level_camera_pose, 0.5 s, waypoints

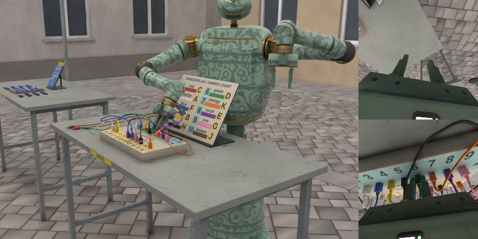R -111 479 1719, -45 83 -33, 60 0 -80, 14. L 401 249 1542, -5 99 -16, 97 1 -25, 50. Base. Camera 1395, 0 24 97, 100 1 0
R472620680455583467560500420014 L600562635495599484597501475050 B500500500

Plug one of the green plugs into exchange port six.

R472620680456584468560501420028
